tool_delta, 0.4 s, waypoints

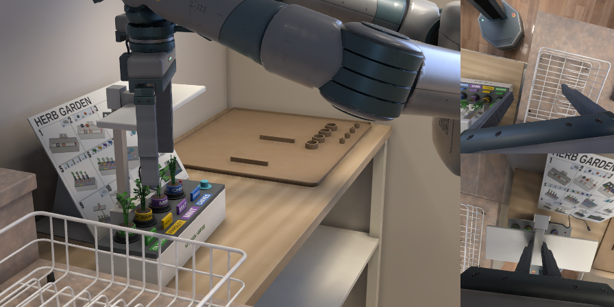R -169 366 1383, 0 100 0, 34 0 94, 21. L -112 366 1019, 0 100 0, -7 0 -100, 128. Base. Camera 697, -1 33 94, 100 2 0

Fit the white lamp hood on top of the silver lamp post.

R500500517500500500491 L500500500500500500500 B500500500
